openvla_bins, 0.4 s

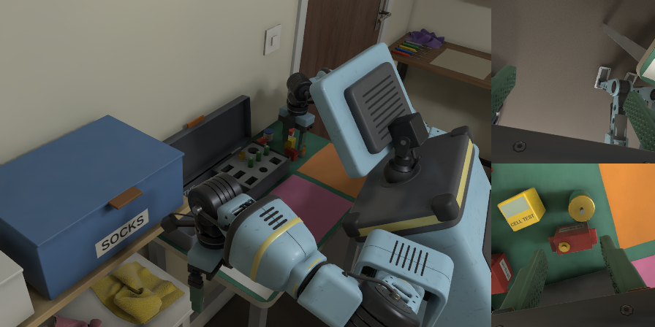R 158 -70 1649, -6 81 59, 74 43 -52, 54. L -60 227 935, -6 81 59, 44 -51 74, 110. Base. Camera 966, 6 -81 -59

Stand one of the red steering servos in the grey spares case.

128 136 134 128 128 128 125 128 128 128 128 128 128 255 128 128 128
